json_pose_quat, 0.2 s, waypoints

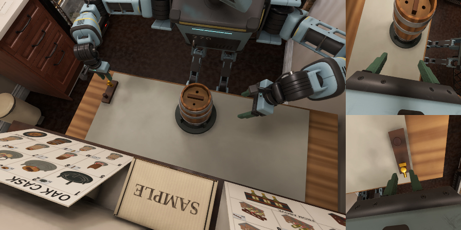R 388 -499 106, 0 0 -100, 0 -100 0, 32. L 456 184 241, 0 -50 -87, -100 0 0, 84. Base. Camera 790 72 929, -31 -19 -93, -27 96 -11
{"right": {"position": [0.388, -0.499, 0.106], "rotation": [0.000, -1.000, -0.002, 0.002], "gripper": 0.032}, "left": {"position": [0.456, 0.184, 0.241], "rotation": [0.182, 0.683, -0.683, 0.182], "gripper": 0.084}, "base": [0.000, 0.000, 0.000]}

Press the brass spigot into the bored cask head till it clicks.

{"right": {"position": [0.388, -0.499, 0.090], "rotation": [0.000, -1.000, 0.003, 0.002]}}
